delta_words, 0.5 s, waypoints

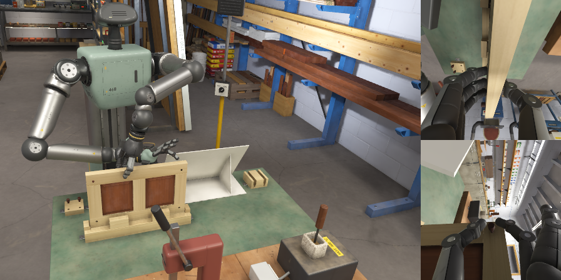R -98 752 1297, 99 0 -16, 0 -100 1, 16, tips 0 -17 144, 23 90 139, 0 16 146, -23 91 138. L -284 735 1165, -29 95 -12, 36 -1 -93, 18, tips 0 23 146, 23 -13 146, 0 -13 145, -23 -12 145. Base. Camera 1033, 3 44 90, 100 -7 0

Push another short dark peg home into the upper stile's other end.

R left 2 away 4 close 8t500504500i500513490m500496500r500512491 L right 0 tipaway 0 close 15t500475490i500513495m500514494r500514494 B501500500
